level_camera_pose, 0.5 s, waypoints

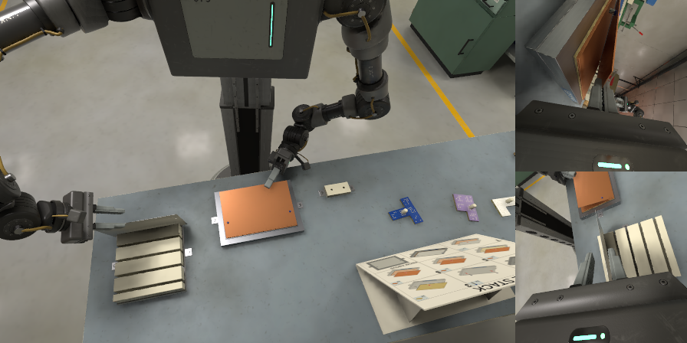R -353 685 264, 58 77 26, 17 20 -96, 26. L 38 840 444, -49 15 -86, 3 -98 -19, 1. Base. Camera 1717, 0 86 51, 100 0 0
R412671316558577526517520404026 L510710361451515414503402481001 B500500500

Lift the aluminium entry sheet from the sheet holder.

R410672316558577525519518403026 L510710361451514414504402482000
